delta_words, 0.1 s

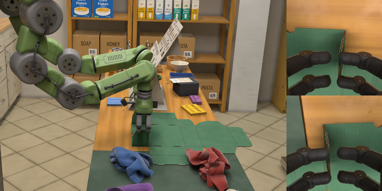R 22 688 1566, 0 100 9, -4 -9 100, 8, tips 18 -13 127, 18 11 128, -18 12 128, -18 -12 127. L 12 687 1762, 1 100 -9, -4 9 100, 9, tips 18 13 128, 18 -12 128, -18 -12 128, -18 12 128. Base. Camera 1592, 1 33 95, 100 -3 0

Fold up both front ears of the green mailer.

R left 1 down 9 away 23 tipaway 2 open 3t500498503i500502501m500502501r500499502 L right 1 down 8 near 23 tipnear 3 open 5t500503502i500497501m500497501r500503502 B500500500
